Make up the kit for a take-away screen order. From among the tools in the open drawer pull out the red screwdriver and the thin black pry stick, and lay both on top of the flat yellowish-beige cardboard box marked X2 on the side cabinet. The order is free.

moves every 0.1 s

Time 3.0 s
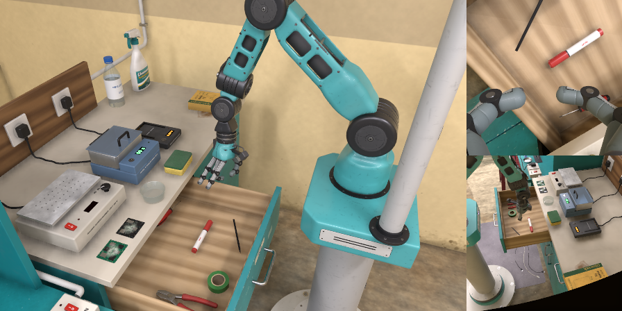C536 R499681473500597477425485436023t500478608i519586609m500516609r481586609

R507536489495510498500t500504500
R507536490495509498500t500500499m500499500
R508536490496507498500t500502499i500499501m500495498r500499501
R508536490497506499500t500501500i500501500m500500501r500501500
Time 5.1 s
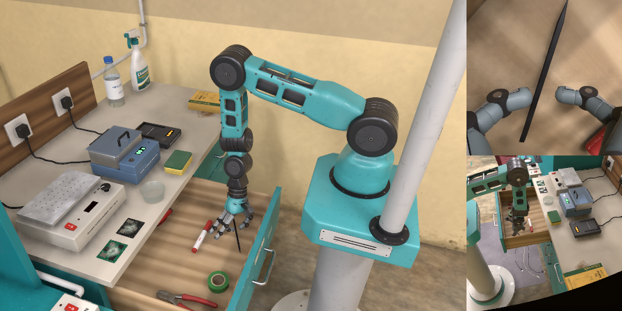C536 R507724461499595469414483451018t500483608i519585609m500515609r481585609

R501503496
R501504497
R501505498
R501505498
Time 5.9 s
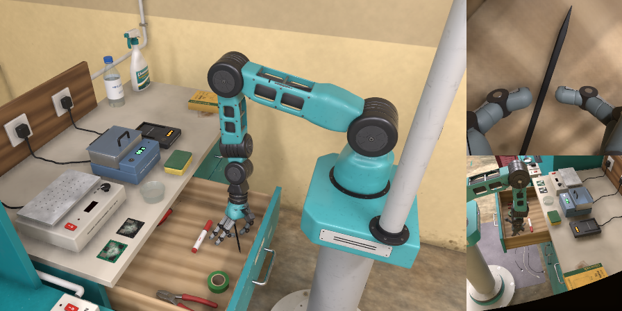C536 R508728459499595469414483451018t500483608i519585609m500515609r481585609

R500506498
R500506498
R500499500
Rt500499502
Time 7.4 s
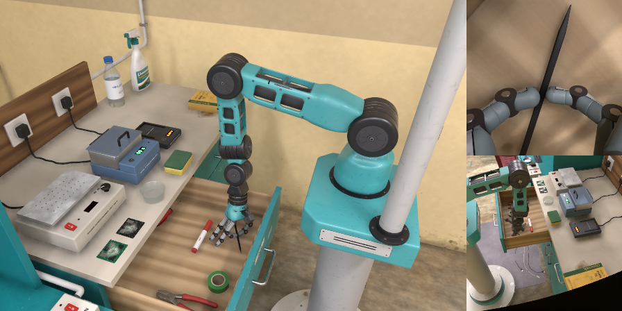C536 R508728459500595470414484451004t500489608i519585610m500508610r481585610

Rt500499500m500499500
Rt500501498i500501499m500496497r500501499
Rt500502498i500498502m500494496r500498502
R500502500i500495504m500495497r500495504
Rt500503498i500495504r500495504
R500501500i500495504m500496499r500495504
R500499500i500496503r500496503
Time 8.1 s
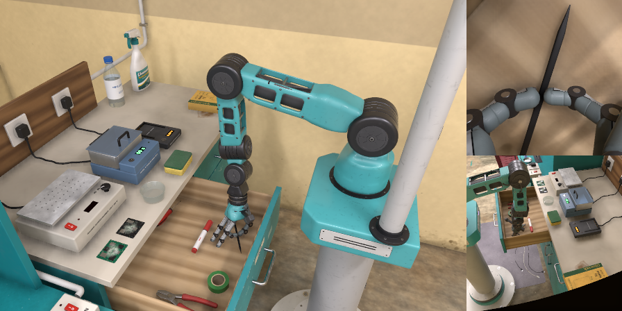C536 R508728459500595470414484451002t500489607i519580614m500506608r481580614

R500495500
R500490501t500502499m500497499
R500486502t500502500i500499501r500499501
R500488503i500499501r500499501
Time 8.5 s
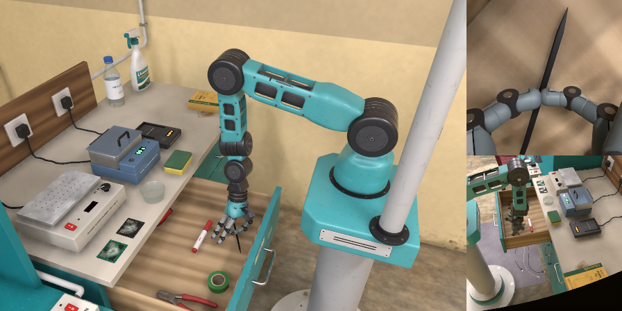C536 R508726459500595470414484451000t500490606i519577616m500503607r481577616

Rt500502500m500497499
Rt500502499
R500500500
R500500499502503500500t500501499i500502499m500499499r500502499
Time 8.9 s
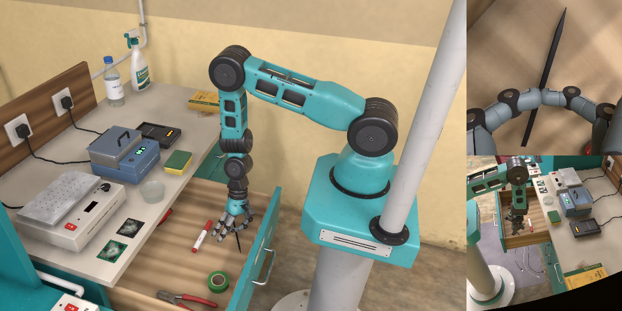C536 R508723460500595470414484451000t500491607i519576617m500502608r481576617

R501501497504507500500t500497501i500504497m500506501r500504497
R501501496506512501500t500493501i500509493m500512501r500509493
R501501496509516502500t500492501i500509493m500512501r500509493
R501501495509518502500
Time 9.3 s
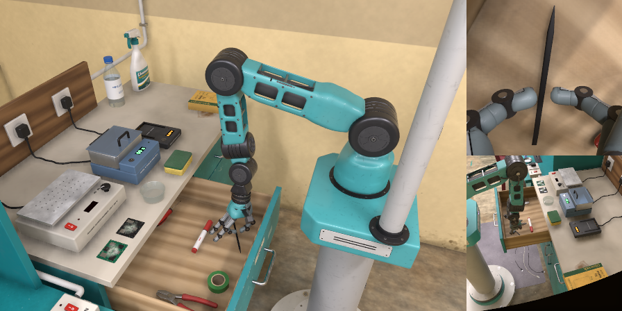C536 R508724458493598482406487467013t500485608i519583611m500513609r481583611

R502501495508517503500
R502501496507514503500i500502498r500502498
R501501496505510502500
R500501497i500502498r500502498
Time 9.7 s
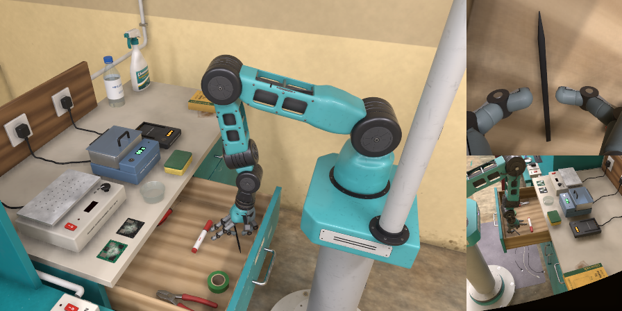C536 R509724457487599492402486483018t500483607i519584610m500516609r481584610

hold
Ri500503497r500503497
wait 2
R500501500500501500500
R500504500i500503497r500503497
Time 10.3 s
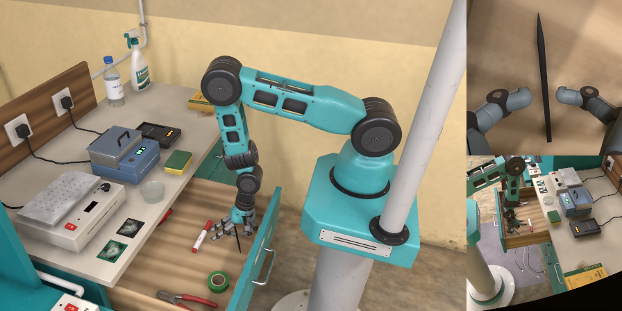C536 R509724457487599492402486485018t500482608i519584610m500516609r481584610

R499505501
R499505501
R500505500
R500505500
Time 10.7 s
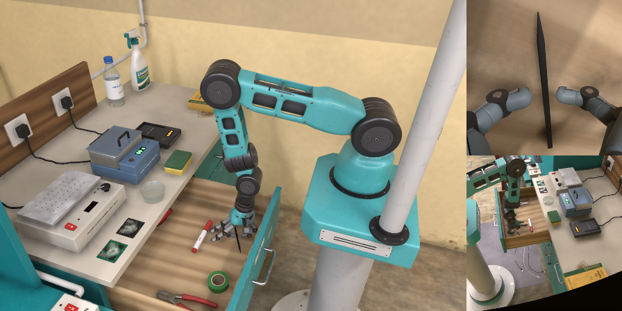C536 R508727457487599492402486485018t500482608i519584610m500516609r481584610

R499505500
R499505500501500500500
R499505500
R499505500
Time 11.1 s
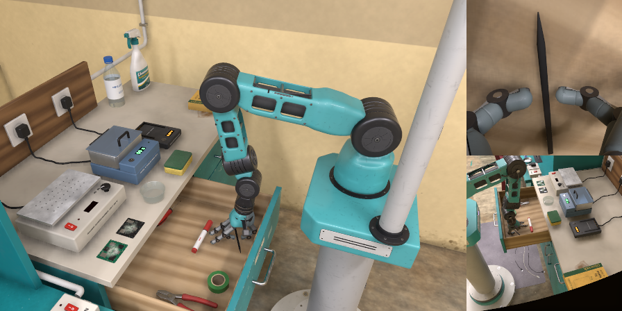C536 R508729457487599493402486485018t500483607i519584610m500516609r481584610

R500500500
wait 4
R500500500t500500501
Rt500502501i500502498m500498501r500502498
Rt500505500m500495500
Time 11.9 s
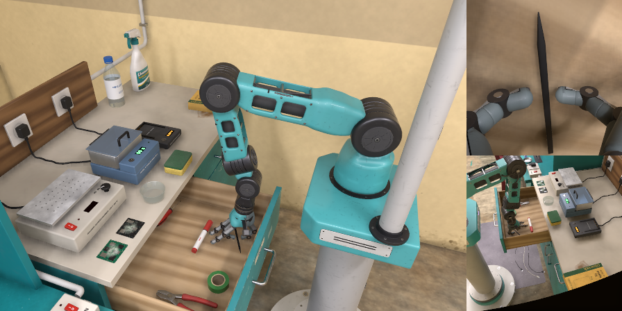C536 R508728457487599493402486485017t500484608i519584610m500515609r481584610

hold
Rt500504500m500495500
R500501500t500503500m500495500
Rt500503500m500495500
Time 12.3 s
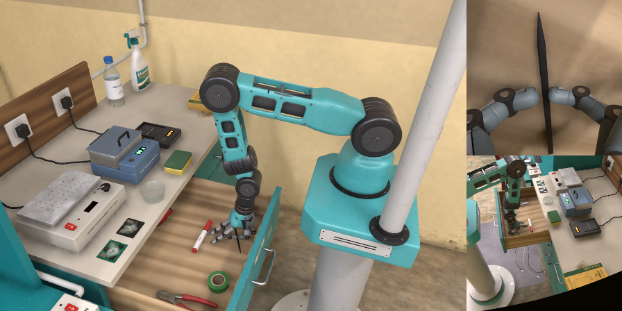C536 R508729457487599493402486485006t500488607i519584611m500509609r481584611

Rt500503500m500495500
Rt500504500m500495500
Rt500504500m500496500
Rt500500499m500498499
Rt500502498i500501499m500495497r500501499
Ri500498502m500494496r500498502
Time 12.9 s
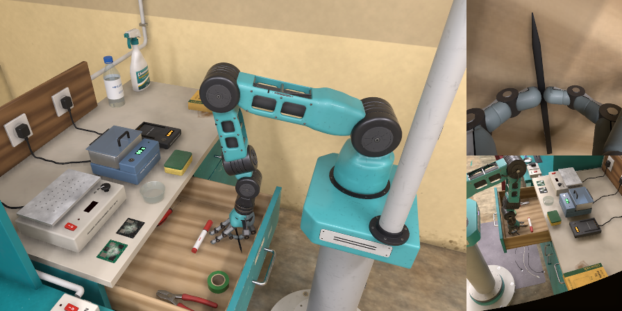C536 R508728457487599493402486485001t500490608i519584611m500506609r481584611

Rt500503498i500496503r500496503
Ri500496503r500496503
R500501500i500496503r500496503
Ri500495503r500495503
R500502500
Ri500496502r500496502
Ri500495503r500495503
hold
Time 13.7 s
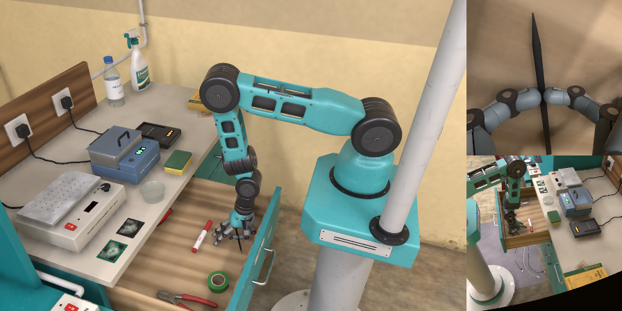C536 R508729457487599493402486485001t500490607i519574618m500506609r481574618

Ri500495502r500495502
hold
hold
R500499500
R500495500
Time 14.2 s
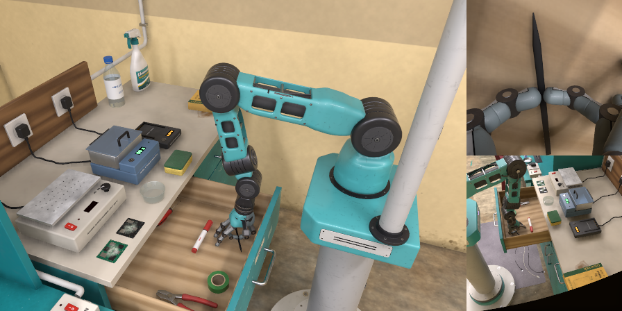C536 R508728457487599493402486485001t500490607i519568620m500506609r481569620

R500491500
R500487500
R500484500
R500485500
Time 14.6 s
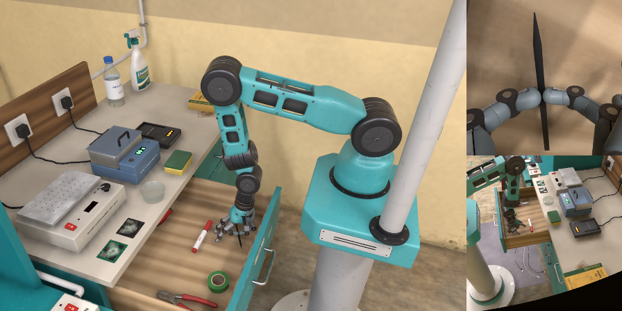C536 R508724457487599493402486485001t500490607i519568620m500505609r481568620

R500487500
R500490500
R500495500
hold
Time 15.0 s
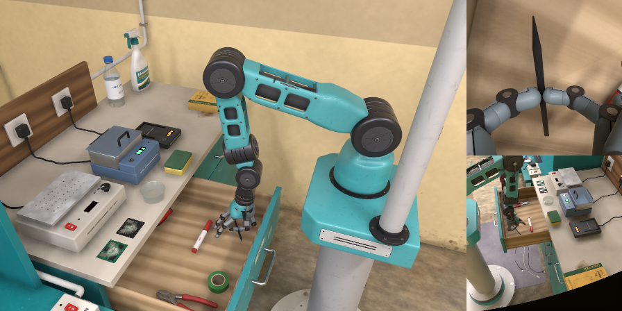C536 R508719457487599493402486485001t500490607i519568620m500505609r481568620

hold
R499492500
R497482499
R494471500
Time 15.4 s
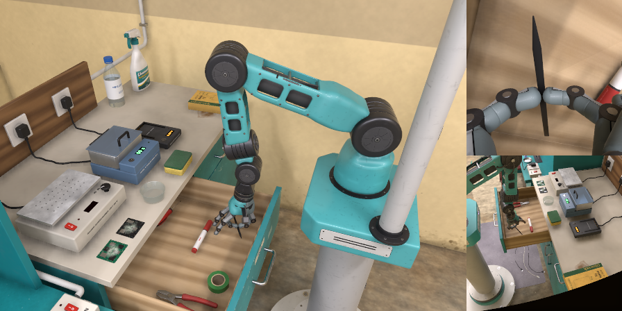C536 R507715457487599493402486485001t500490607i519568620m500505609r481568620

R490461501
R486454504500498500500
R483450508500496500500
R481450513501494501500
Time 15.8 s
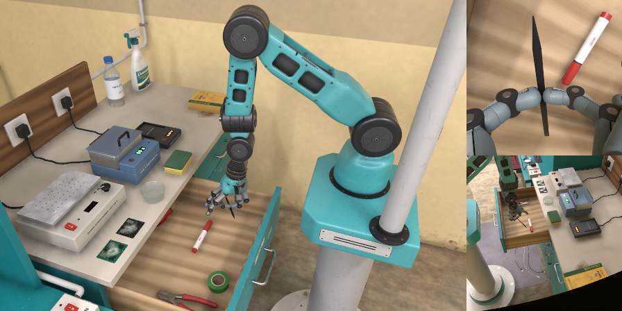C536 R500693460487599493403485481001t500490607i519568620m500505609r481568620

R480452517502492501500
R478454521502489502500
R478456526503488502500
R479460531503487502500
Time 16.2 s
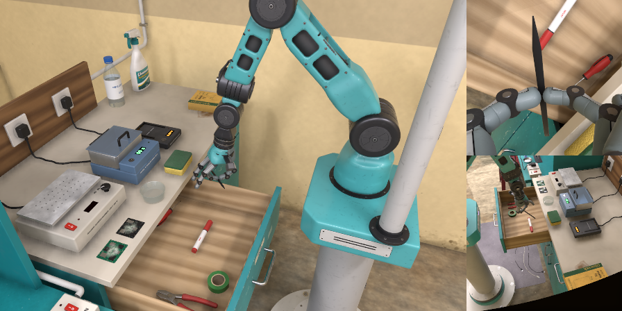C536 R491673470485599494408484465001t500490607i519568620m500505609r481568620

R479463535503486502500
R480466539504486502500
R481470542504486502500
R483475545504486502500
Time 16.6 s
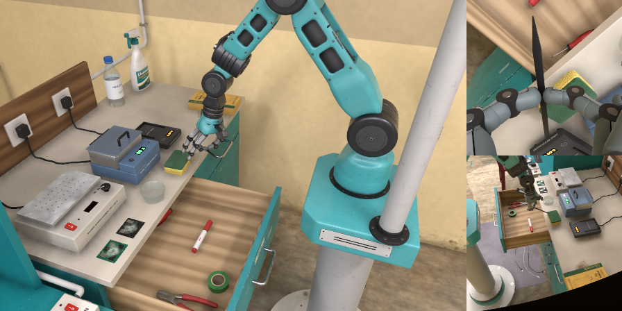C536 R483659487483599496418484445001t500490608i519568620m500505609r481568620

R484479549504486502500
R487483551504487502500
R490486553504487502500
R492490554504486502500
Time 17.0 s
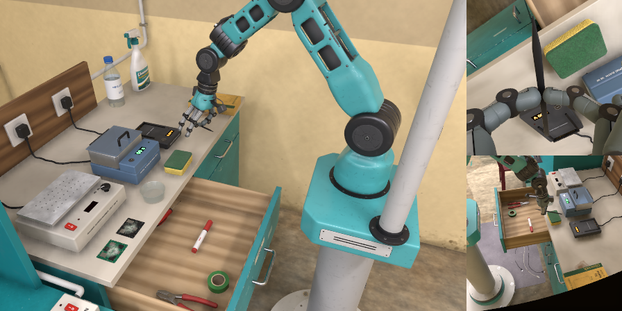C536 R477652510481598497431485429001t500490608i519568620m500505609r481568620

R494493554504486502500
R497496555504486501500
R500498555504486501500
R502501555504487502500
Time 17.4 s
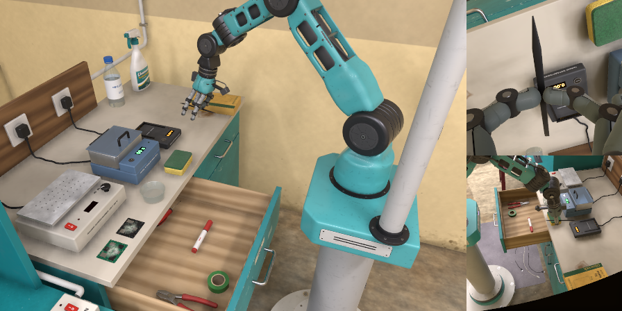C536 R477651531480598498446488417001t500490608i519568620m500505609r481568620

R504503556505487502500
R507505555505487501500
R508506554504487501500
R509508554503489501500
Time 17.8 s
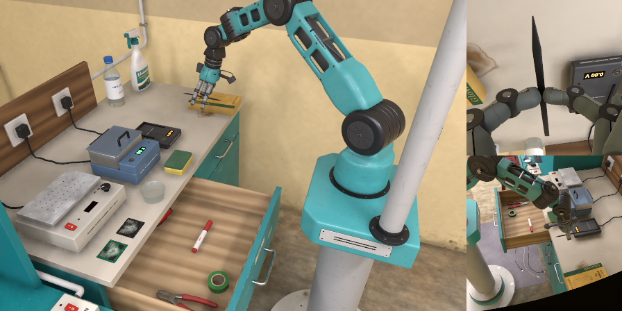C536 R479653555479598500464492407001t500490608i519568620m500505609r481568620

R511510554503491501500
R512512553503494501500
R513514552502496501500
R513518548
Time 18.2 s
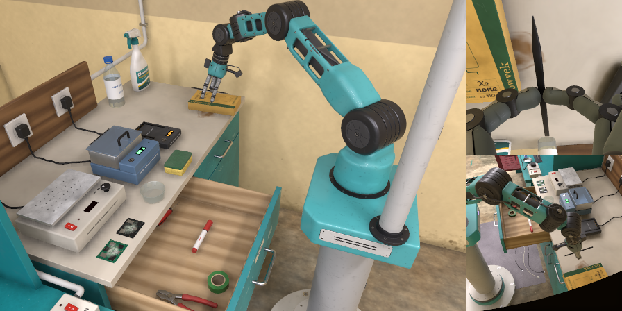C536 R485658578477597500474494404001t500490608i519568620m500505609r481568620

R513521543
R509523533
R506524523
R503521512
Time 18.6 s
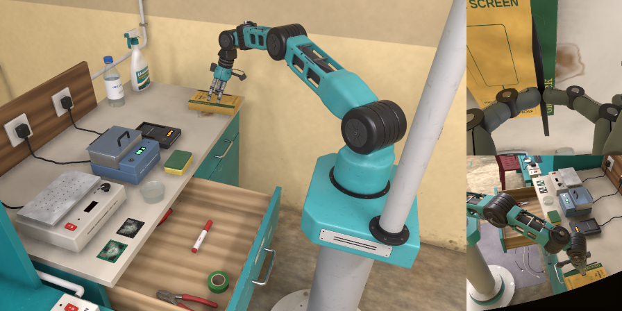C536 R489669594477597500474494404001t500490608i519568620m500505609r481568620

R501515505
R500507502
hold
R500500500
hold
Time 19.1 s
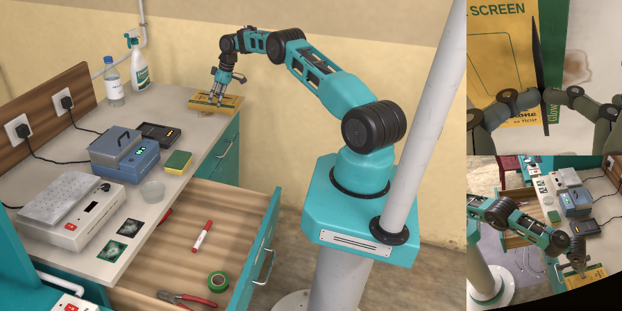C536 R490672594477597501474494404001t500490608i519568620m500505609r481568620

hold
R499502500
R499504500
R499506500
R499505501
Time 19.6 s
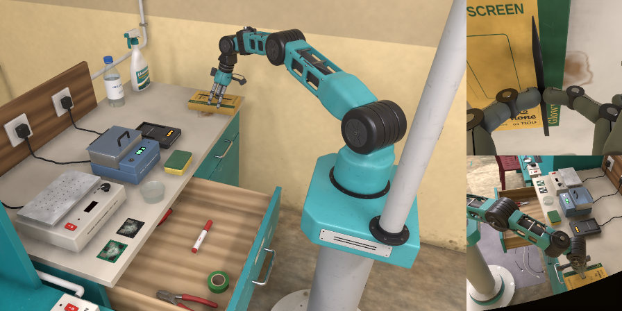C536 R489673594477597501474494404001t500490608i519568620m500505609r481568620

R498505501
R498505501
R498506500
R499506500
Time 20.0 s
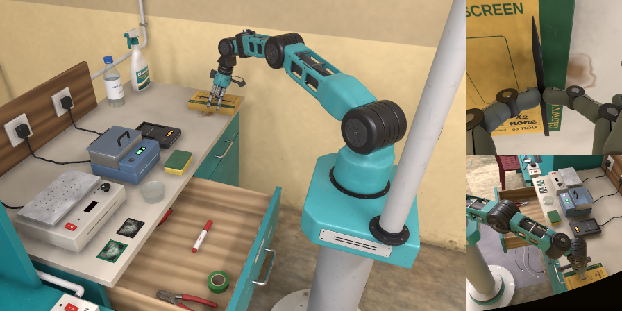C536 R488676595477597501474494404001t500490608i519568620m500505609r481568620

R499505500
R500505500
R500505500
R500506500
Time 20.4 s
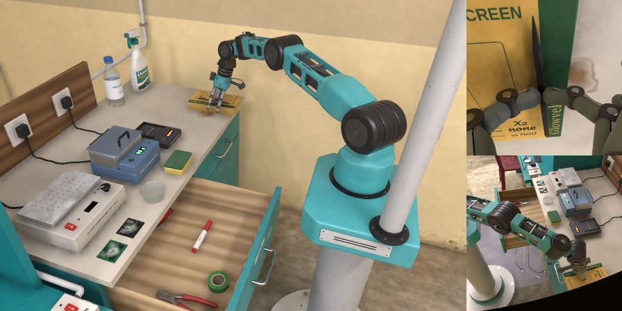C536 R488678595477597501474494404001t500490608i519568620m500505609r481568620

R500506501
R499505500t500504498m500495498
R500505500
R500500500
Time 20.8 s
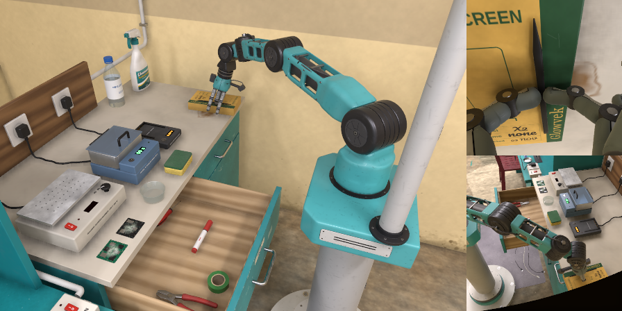C536 R488680595477597501474495404001t500490607i519568620m500506609r481568620

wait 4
R500500500
Rt500502499m500497499
Rt500501500m500499500
R500499500t500499500m500501500
hold
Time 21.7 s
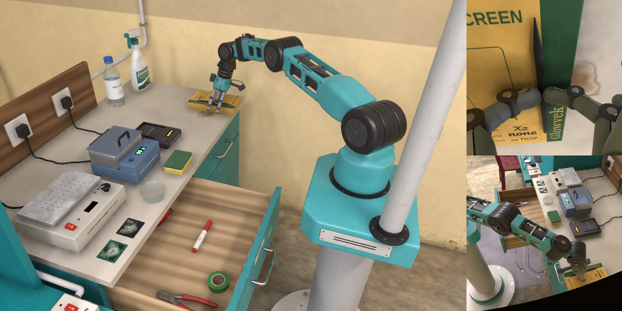C536 R488679595477597501474494404001t500490608i519568620m500506610r481568620

R500497500t500498500m500502500
R501492499t500496500i500507496m500506500r500507496
R503486498t500492500i500512493m500509500r500512493
R505480497t500490500m500511500
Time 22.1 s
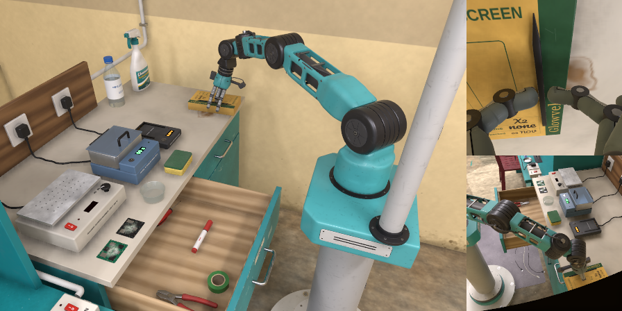C536 R489676594477597501474495404009t500486608i519574617m500511609r481574617

R506477495t500488500i500510493m500512500r500510493
R506480495t500488500i500508495m500512500r500508495
R505486496m500510500
R503493498
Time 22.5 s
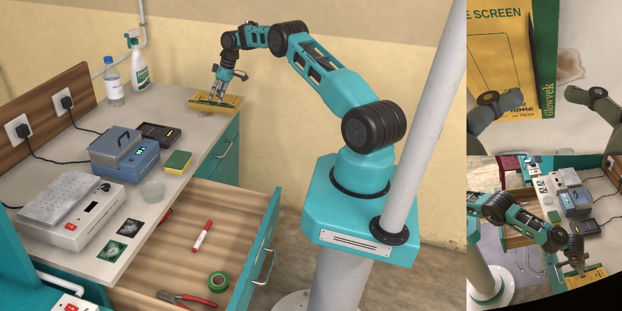C536 R491668592477597501474495404035t500474607i519585610m500524610r481585610

R501498499i500501499r500501499
hold
hold
Rt500502502i500499501m500499501r500499501
Rt500513508i500485511m500499507r500485511
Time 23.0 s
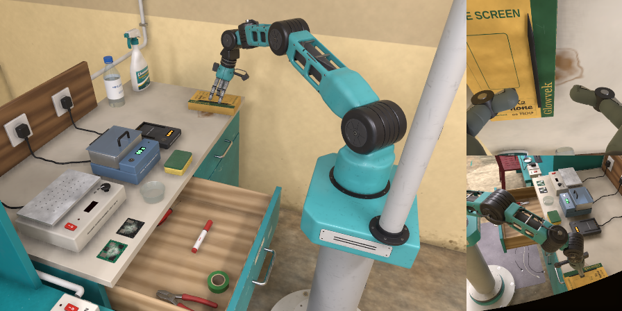C536 R491667592477597501474495404041t500472608i519586609m500527610r481586609

Rt500530511i500457522m500489516r500457522
Rt500544507i500440521m500484518r500440521
Rt500552495i500436512m500481513r500436512
Rm500487505
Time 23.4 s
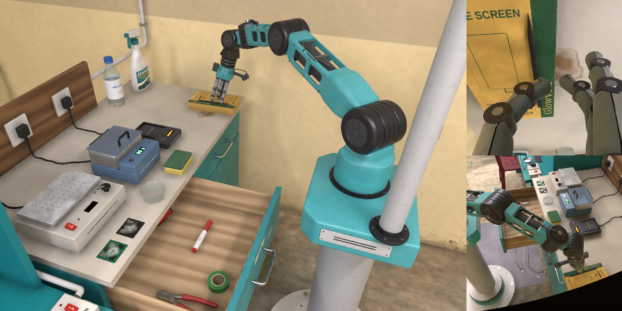C536 R491667592477597501474495404000t500506621i519533632m500518630r481533632

Rt500529486m500492501
Rt500518489
Rt500506495i500493495m500483494r500493495
Rt500495499i500494483m500479482r500494483
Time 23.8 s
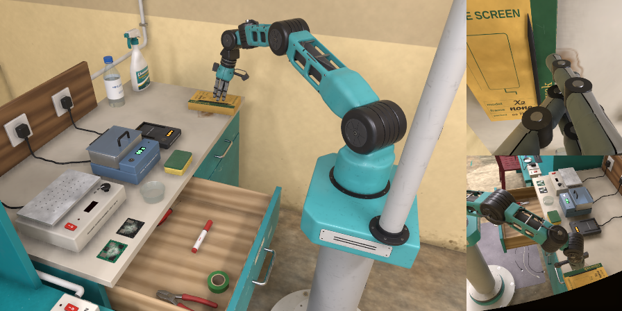C536 R491667592477597501474495404000t500518620i519507630m500526632r481507630

Rt500484502i500497468m500481467r500497468
Rt500482502i500505468m500488464r500505468
Rt500481503i500509479m500486468r500509479
Rt500492500i500507491m500494481r500507491
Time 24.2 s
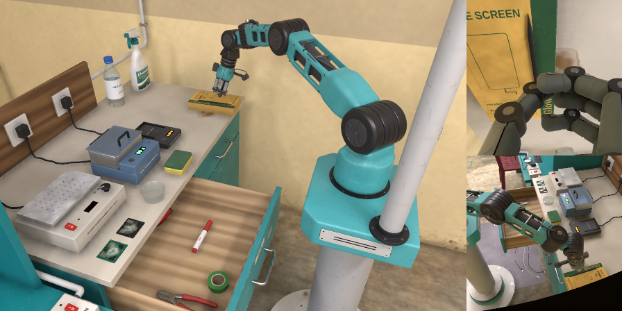C536 R491667592477597501474495404000t500506621i519503598m500513604r481503598

Rt500495500i500504498m500501495r500504498
Ri500503497m500501498r500503497
R500500497i500502497r500502497
R500500490501497500500
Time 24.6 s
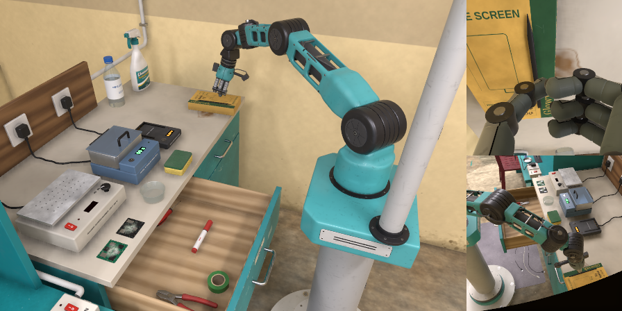C536 R491667592477597501474494404000t500499621i519509592m500511592r481509592

R501500480502495499500t500500501m500499499
R502501468503493498500
R503501457504492497500t500501501m500499499
R504501450504492495500m500499499
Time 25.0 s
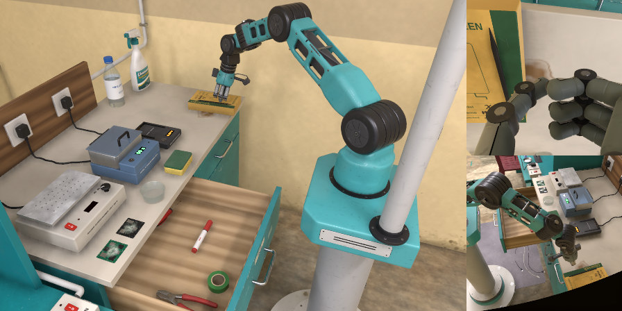C536 R492667579479598503484500401000t500499622i519509591m500510592r481509591

R504501446504491494500
R503501444504491493500
R501501444504490493500
R499503444503489494500
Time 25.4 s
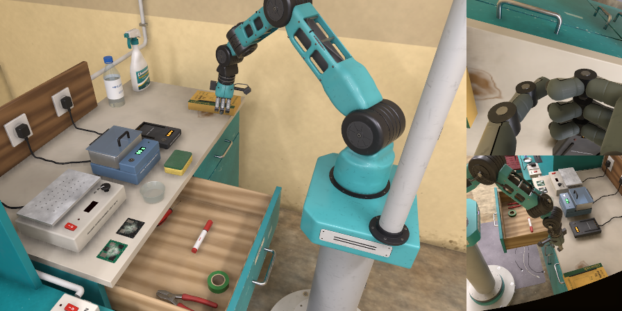C536 R493668555488599507498507400000t500499622i519509591m500510591r481509591

R497505446501488496500
R495507446500487497500
R494510446500486499500
R493513447499484500500
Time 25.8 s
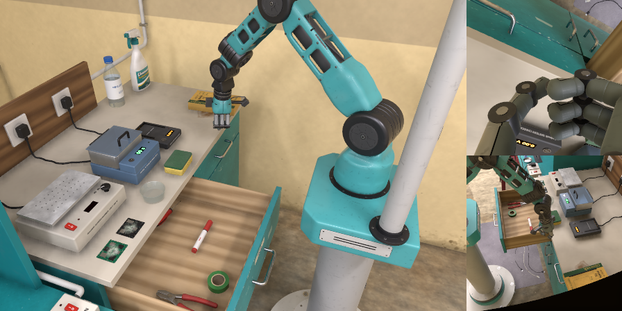C536 R492670534491599507516508402000t500500622i519509591m500510591r481509591

R493516448498484501500
R493518449497484502500
R494519450497484503500
R494521450497484504500
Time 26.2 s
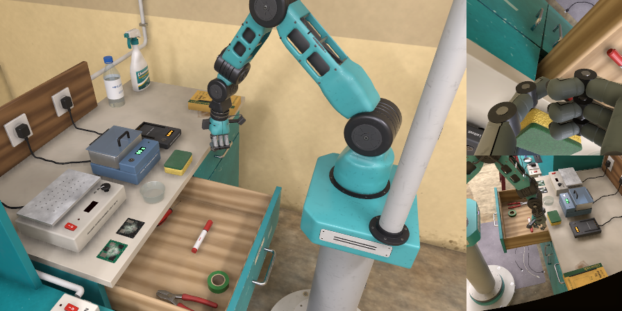C536 R488678509487599501542506409000t500500622i519509591m500510591r481509591

R495523451499484505500
R496525452500485505500
R497527453502485505500
R497532455506486505500
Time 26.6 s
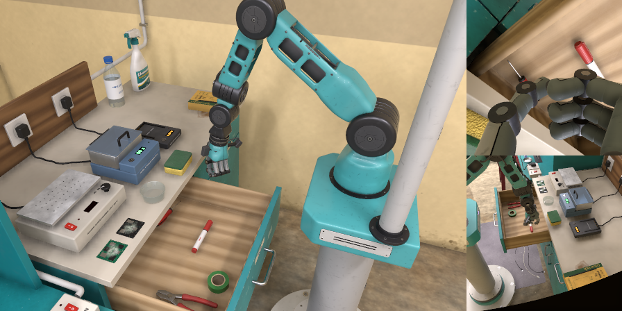C536 R487687490481598497559509420000t500500622i519509591m500510591r481509591

R495534459510486506500
R492535466514487507500
R488533474518488508500
R483528482519489511500
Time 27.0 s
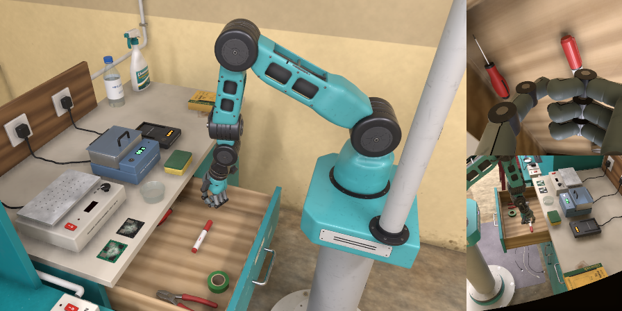C536 R483704473470595512574531440000t500500622i519509591m500509591r481509591

R478523488518490513500
R473518491517491515500
R469514492516491517500
R466511493514491519500
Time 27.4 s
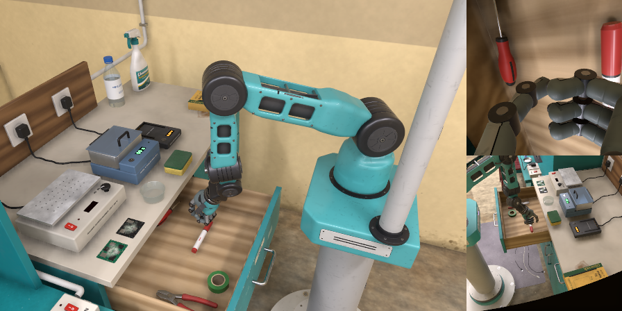C536 R471712469448580529571560463000t500500622i519510591m500509591r481509591

R465509497512492520500
R467509503509493520500
R472509509507496518500
R477510516505500516500
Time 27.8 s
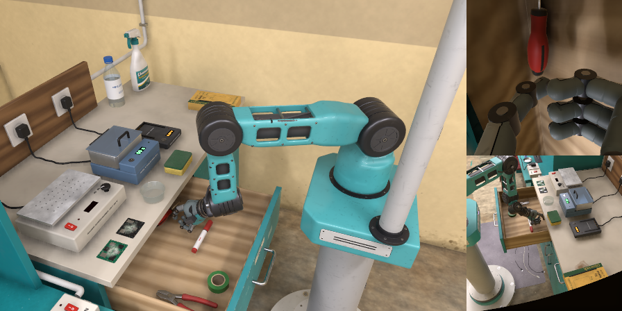C536 R458715468427561531557580479000t500500622i519510591m500509591r481510591

R481508518503503513500
R485504514502504509500
R490501507501504505500
hold
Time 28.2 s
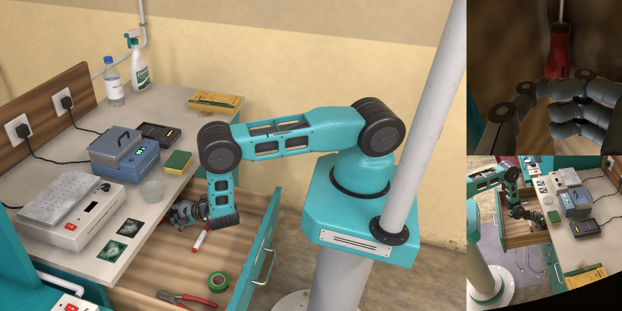C536 R450718474419546537542589481000t500500622i519510591m500509591r481510591

R499500501500501501500
hold
hold
R499500501
